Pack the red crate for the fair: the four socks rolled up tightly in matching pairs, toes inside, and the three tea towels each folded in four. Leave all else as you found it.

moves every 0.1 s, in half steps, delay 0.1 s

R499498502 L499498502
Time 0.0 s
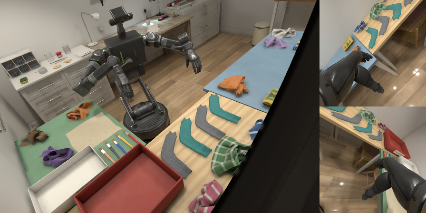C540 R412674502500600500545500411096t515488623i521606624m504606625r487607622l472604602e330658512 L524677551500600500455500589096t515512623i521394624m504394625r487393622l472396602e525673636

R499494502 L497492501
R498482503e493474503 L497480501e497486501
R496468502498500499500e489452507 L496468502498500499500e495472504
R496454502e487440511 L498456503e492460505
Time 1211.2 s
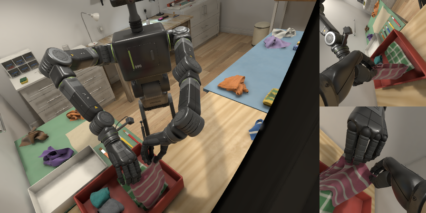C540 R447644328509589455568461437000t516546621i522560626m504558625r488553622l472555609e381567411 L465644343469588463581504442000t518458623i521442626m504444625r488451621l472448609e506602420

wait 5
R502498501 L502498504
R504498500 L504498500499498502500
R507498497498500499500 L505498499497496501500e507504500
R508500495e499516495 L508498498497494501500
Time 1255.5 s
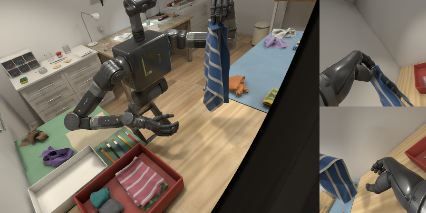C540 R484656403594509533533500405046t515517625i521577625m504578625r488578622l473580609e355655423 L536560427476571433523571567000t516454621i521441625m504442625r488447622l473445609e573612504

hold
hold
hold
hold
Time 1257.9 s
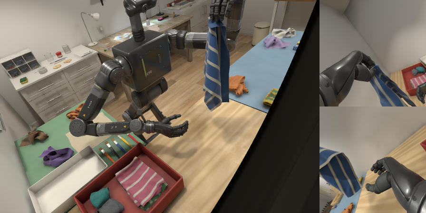C540 R495659405587502549549501413046t515517625i521577625m504578625r488578622l473580609e364658414 L536558427459571443542570558000t516454621i521441625m504442625r488447622l473445609e570611497

R526508507502486497500 L500494500500520500500
R525508506504488498500 L499494502501520498500
R526508504504488498500 L501494503501520498500
R526506507502488497500 L499494502500520500500
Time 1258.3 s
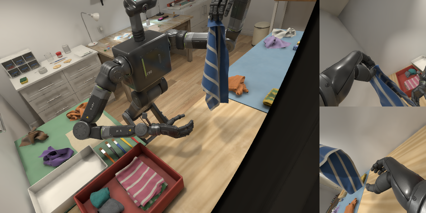C540 R500661406582498557557502418046t515517625i521577625m504578625r488578622l473580609e370660409 L536557427452572450550570551000t517454621i521441625m504443625r488447622l473445609e568609493

R526506507502488497500 L500494500500520500500
R525506506502488497500 L500494500501520498500
R526508504502486497500 L500492500501520498500
R525508506502486497500 L499492502500520500500
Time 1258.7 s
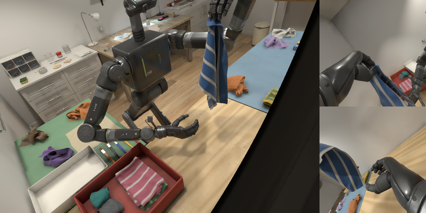C540 R506663407576494565565502424046t515517625i521577625m504578625r488578622l473580609e376661405 L536556427445572458558569543000t517454621i521441625m504443625r488447622l473445609e566606489

R526506507502488497500 L499494502500520500500i499513496
R526506507502488497500 L499494502500520500500
R526506507502488497500 L499494502501520498500t501487494e492470493
R526508507502488497500 L499494502501520498500t501486494
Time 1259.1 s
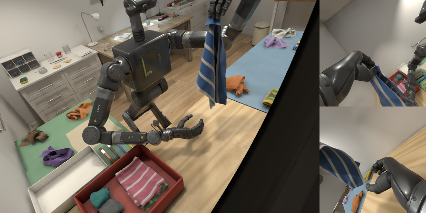C540 R511665408569491572572501431046t515517625i521577625m504578625r488578622l473580609e384663402 L535555427439572467563569534000t517455621i521441626m504443625r488447622l473445609e563602485

R526506507502488497500 L499492502500520500500r500501500l500501500e494466499
R523504504502488497500 L497492501500520500500e492464502
R520504505502490497500 L499494502501518498500e489466498
R515506507502492497500 L499496502501518498500
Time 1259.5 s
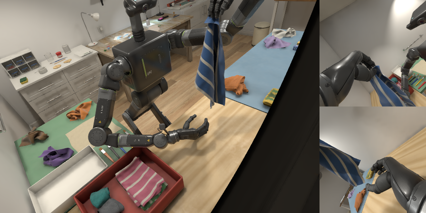C540 R517666409562487577578500437046t515517625i521577625m504578625r488578622l473580609e391664399 L535554427435573477568569525000t517455622i521441626m504443625r488448622l473446609e561595485

R511502504501494498500 L499494502500516500500e486466489
Re510494492 L498494503500514500500
L498496503500510500500
L498496503
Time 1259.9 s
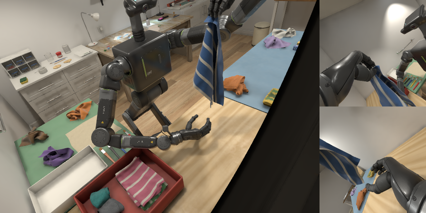C540 R519667410559486579580500440046t515517625i521577625m504578625r488578622l473580609e395665398 L535553427433573484571569517000t517455622i521441626m504443625r488448622l473446609e558588483

hold
R501498503
hold
hold
